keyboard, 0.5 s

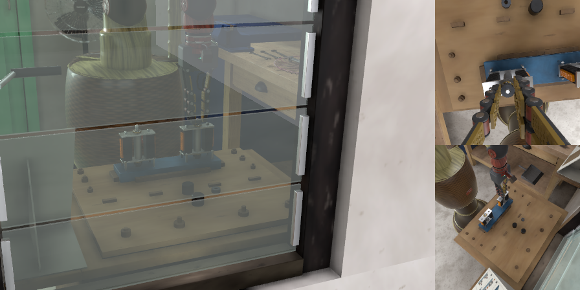R -40 436 1424, 0 100 -1, -94 0 -33, 20. Base. Camera 596, 1 34 94, 100 -2 0

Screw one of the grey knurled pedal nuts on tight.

> e17 x20
